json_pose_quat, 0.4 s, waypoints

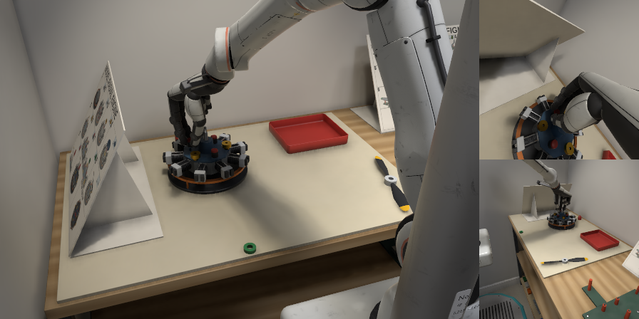R 709 219 115, 4 2 -100, 89 44 5, 7, tips 21 50 177, 34 78 178, 9 80 178, -14 60 79, -31 60 72. Base. Camera -248 370 628, 82 -24 -52, -29 -96 -2
{"arm": {"position": [0.709, 0.219, 0.115], "rotation": [0.014, 0.527, 0.850, 0.019], "gripper": 0.007, "thumb": [0.021, 0.050, 0.177], "index": [0.034, 0.078, 0.178], "middle": [0.009, 0.080, 0.178], "ring": [-0.014, 0.060, 0.079], "little": [-0.031, 0.060, 0.072]}, "base": [0.000, 0.000, 0.000]}

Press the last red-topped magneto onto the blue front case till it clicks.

{"arm": {"position": [0.711, 0.221, 0.109], "gripper": 0.000, "thumb": [0.022, 0.063, 0.172], "index": [0.032, 0.071, 0.175], "middle": [0.009, 0.075, 0.176]}}
